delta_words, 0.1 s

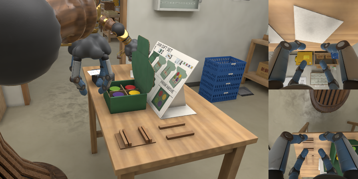R -133 286 631, 0 100 0, 46 0 89, 58, tips 0 -39 179, 40 0 179, 0 39 179, -39 0 179. L 81 411 1349, 61 77 21, -74 45 50, 75, tips 0 47 179, 47 0 178, 0 -47 179, -47 0 178. Base. Camera 505, 2 42 91, 100 -4 0

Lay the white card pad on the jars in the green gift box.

R right 1 close 1t500500500i500500500m500499499r500500500 L right 16 away 5 tipaway 0t500499500i500500500m500500500r500500500 B485501499
